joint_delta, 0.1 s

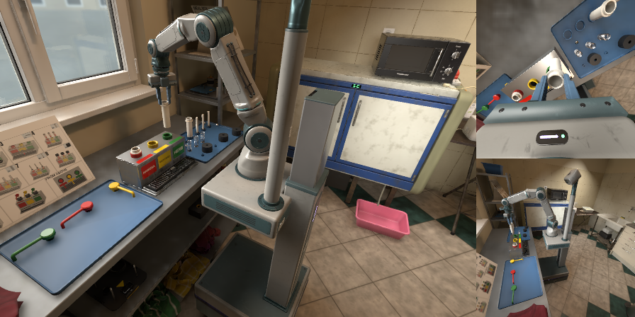R joints -30 22 -40 97 15 67 12, 548 -14 1092, 0 0 -100, -45 -89 0, 31. Torso joints 526. Base. Camera -289 777 1483, 41 -74 -52, -86 -51 5

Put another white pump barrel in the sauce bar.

R437474510521481497575490 B500500500
